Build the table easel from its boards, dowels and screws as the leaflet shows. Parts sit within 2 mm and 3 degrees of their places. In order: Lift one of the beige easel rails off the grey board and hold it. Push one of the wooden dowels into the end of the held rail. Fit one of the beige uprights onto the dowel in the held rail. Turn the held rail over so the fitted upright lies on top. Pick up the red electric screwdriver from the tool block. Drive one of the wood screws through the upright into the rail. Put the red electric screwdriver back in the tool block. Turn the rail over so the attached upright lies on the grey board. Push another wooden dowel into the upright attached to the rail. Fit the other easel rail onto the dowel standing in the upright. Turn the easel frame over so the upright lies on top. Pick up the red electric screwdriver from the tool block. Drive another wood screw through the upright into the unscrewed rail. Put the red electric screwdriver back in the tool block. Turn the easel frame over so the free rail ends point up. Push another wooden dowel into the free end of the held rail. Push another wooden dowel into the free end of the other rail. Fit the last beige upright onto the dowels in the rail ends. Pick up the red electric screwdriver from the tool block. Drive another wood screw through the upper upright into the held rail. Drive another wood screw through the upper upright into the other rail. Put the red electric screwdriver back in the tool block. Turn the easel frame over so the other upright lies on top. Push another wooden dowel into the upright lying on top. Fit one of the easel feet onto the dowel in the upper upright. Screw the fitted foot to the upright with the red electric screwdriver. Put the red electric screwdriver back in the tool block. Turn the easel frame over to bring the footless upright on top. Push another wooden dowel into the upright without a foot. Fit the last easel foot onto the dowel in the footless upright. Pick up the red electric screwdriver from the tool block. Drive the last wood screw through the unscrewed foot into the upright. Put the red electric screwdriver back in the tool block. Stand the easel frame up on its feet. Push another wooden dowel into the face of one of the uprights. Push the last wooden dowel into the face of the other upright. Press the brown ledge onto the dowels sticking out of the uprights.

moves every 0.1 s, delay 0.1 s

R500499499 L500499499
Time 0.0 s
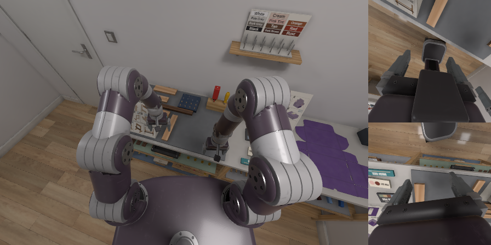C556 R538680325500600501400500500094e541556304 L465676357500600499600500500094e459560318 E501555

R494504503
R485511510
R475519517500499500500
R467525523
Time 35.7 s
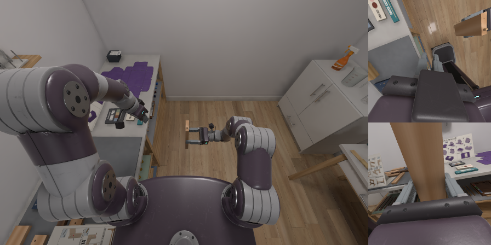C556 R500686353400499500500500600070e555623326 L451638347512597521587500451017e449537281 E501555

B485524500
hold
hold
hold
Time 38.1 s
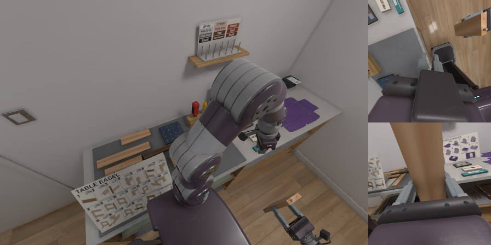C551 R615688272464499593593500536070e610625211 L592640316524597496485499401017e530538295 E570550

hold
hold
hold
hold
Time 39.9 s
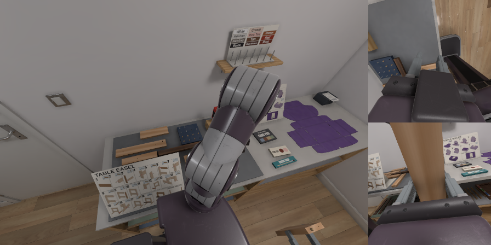C551 R618688261473499596596500527070e608625201 L558658335518598496490497401038e527544306 E575550

L459517527501496503500
L458517527501496503504
L457517528501496503500
L458517527501496503504
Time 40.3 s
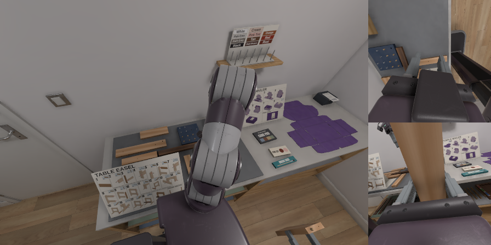C551 R618688261473499596596500527070e608625201 L542665346516599496495497400045e523547314 E575550

L458517526501496503500
L457517525501496503503
L456518523501496503500
L456518520501496503504
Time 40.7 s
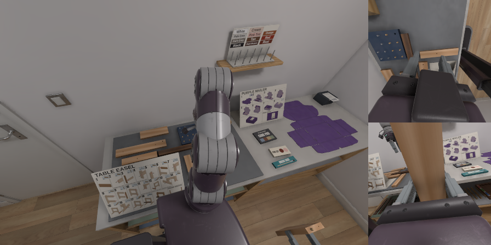C551 R619688261473499596596500527070e608625201 L522674358513599497502497400052e513556328 E575550

L454519518501496503500
L453519516501496503504
L452519513501496503500
L451519511501496503503
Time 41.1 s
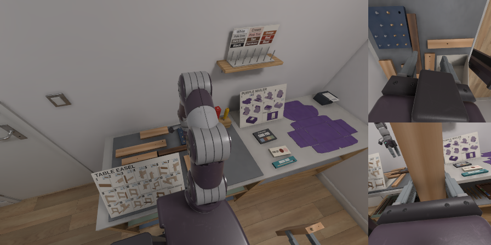C551 R619688261473499596596500527070e608625201 L502683366511599498508497400060e501565335 E575550

L452519511501496503500
L452519511501496504504
L452518511501496504500
L452518511501496503504
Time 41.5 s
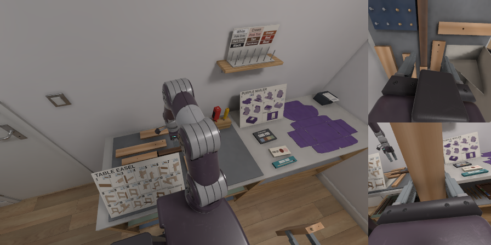C551 R619688261473499596596500527070e609625201 L482692371507600499514498401067e489575339 E575550

L451519511501496503500
L453519511500496503504
L452519511500496503500
L452519511501496503503
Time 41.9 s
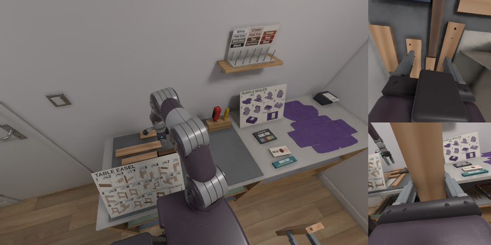C551 R619688261473499596596500527070e609625201 L461701376505600499519498402075e478588342 E575550

L453518511501496503500
L453518511501496503500
L461515509501496503500
L471511506
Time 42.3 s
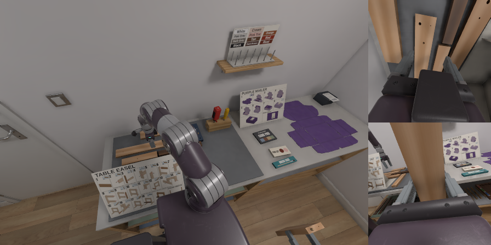C551 R619688261473499596596500527070e609625201 L441709380502600499525499403078e469602342 E575550

L482506504501499502500
L492502502501499502503
L497500501
hold
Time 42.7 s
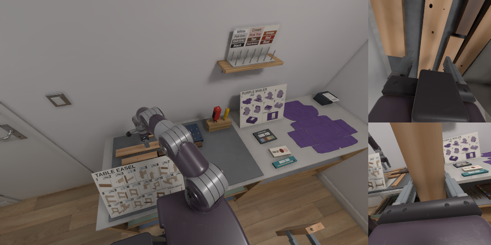C551 R619688261473499596596500527070e609625201 L435712382500600500527500404081e467607342 E575550

L500499499500500500500
hold
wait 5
L501499498
hold
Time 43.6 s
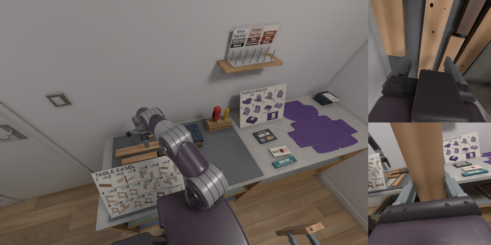C551 R619688261473499596596500527070e609625201 L435712382500600500527500404081e467607342 E575550

L500499499
hold
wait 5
L500507499
L499516500500500500503
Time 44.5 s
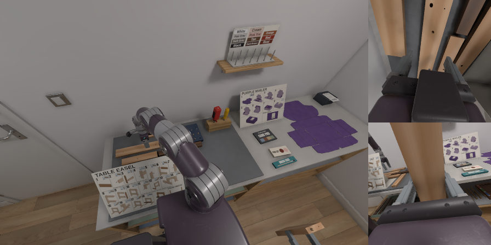C551 R619688261473499596596500527070e609625201 L435712382500600500527500404081e467608342 E575550

L499524501
L499527501
L499526500501501500500
L499521500
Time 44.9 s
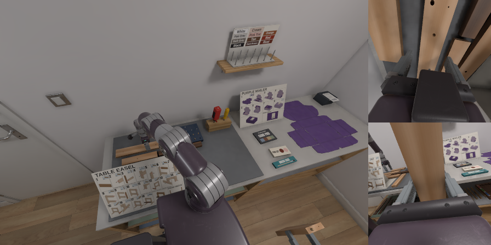C551 R619688261473499596596500527070e609625201 L434723382500600499527499404084e467620342 E575550

L500516499
L500511499
L500506499
L500502499
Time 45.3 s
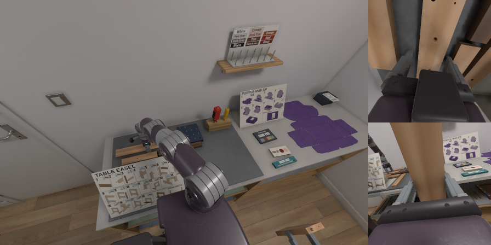C551 R619688261473499596596500527070e609625201 L434730382501600500526500404084e467626341 E575550

hold
L500499499500500500460
L500499499500500500460
L500499499500500500460
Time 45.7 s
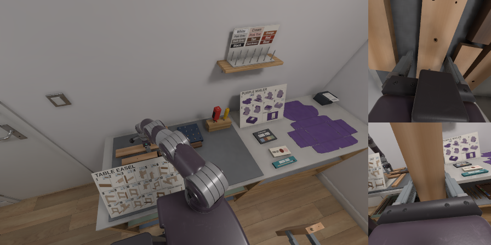C551 R619688261473499596596500527070e609625201 L434731382500600500526500404060e467627341 E575550

L500499500500500500490
L500499500500500500490
L500499499500500500490
L500499499
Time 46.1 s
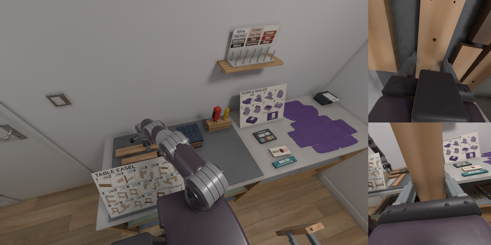C551 R619688261473499596596500527070e609625201 L434731382500600500527500404060e467627342 E575550

hold
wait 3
R500498499 L500489499
R500497498 L501478498
L501466497
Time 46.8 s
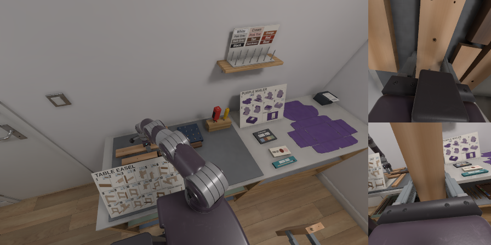C551 R619687261473499596596500527070e609625200 L435728382501600500527500404060e467622342 E575550

R500499498500500500500 L504457494
L508452489
L511450486
L513449484
